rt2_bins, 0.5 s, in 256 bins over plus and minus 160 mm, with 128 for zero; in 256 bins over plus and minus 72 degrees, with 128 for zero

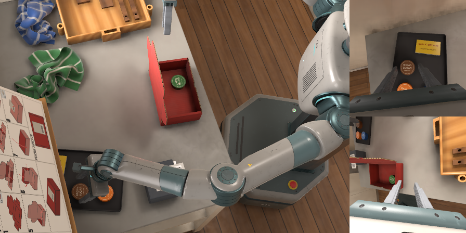R 651 -132 137, -9 46 -88, 16 -87 -47, 44. L 855 497 51, 38 13 -92, 31 -95 0, 72. Base. Camera 672 849 1616, -6 -39 -92, -99 -11 11

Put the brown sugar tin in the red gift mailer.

0 128 128 128 128 128 128 167 131 129 118 128 128 128 171 128 128 128
